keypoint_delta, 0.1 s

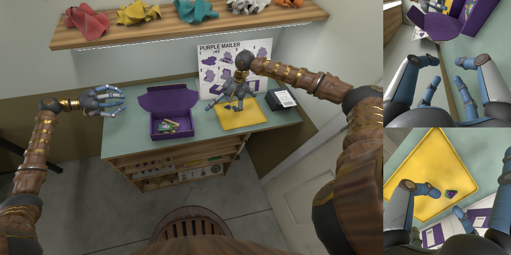R 221 730 622, -1 100 2, -34 -2 94, 46, tips 0 -33 163, 146 0 158, 0 33 163, -145 0 158. L -360 655 586, 86 32 41, 24 46 -85, 58, tips 0 39 179, 39 0 179, 0 -38 179, -39 0 179. Base. Head -7 57. Camera 1643, 0 84 54, 100 0 0

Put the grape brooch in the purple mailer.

R499501502501500496498500504t500500499i500500499m500501500r498500499 L500500500501502496499498504t500500500i500500500m500500500r500500500 B500500500
